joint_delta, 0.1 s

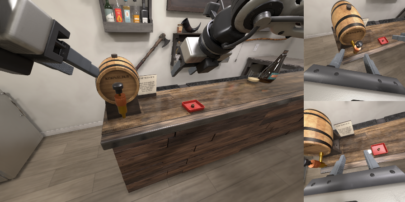R joints 150 61 -112 130 -92 78 67, 418 -222 249, 73 0 -69, 0 -100 0, 56. L joints 109 39 -58 126 -94 91 60, 381 61 288, 65 -38 -66, -50 -87 0, 58. Torso joints 426. Base. Head -17 33. Camera 125 -26 350, 80 -24 -54, -29 -96 0

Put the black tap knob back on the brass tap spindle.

L503503504498507504497500
